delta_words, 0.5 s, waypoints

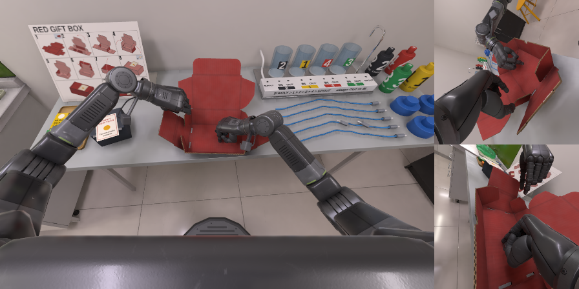R 16 582 381, -23 97 2, -83 -21 51, 0, tips 21 44 80, 17 50 125, 6 44 75, -10 40 66, -22 39 60. L -129 485 445, 19 89 42, -97 9 25, 17, tips 15 -24 125, 15 -68 125, 6 -44 74, -10 -40 66, -22 -39 60. Base. Head 0 58. Camera 1456, 0 85 53, 100 0 0

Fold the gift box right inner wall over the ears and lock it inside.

R down 14 near 2 tipnear 1 tipright 1t500501499i498512502m500499501r500500500l500500500 L right 5 down 26 away 13 tipaway 0 close 9t500493500i500505500m500500499r500500500l501500500 B500500500
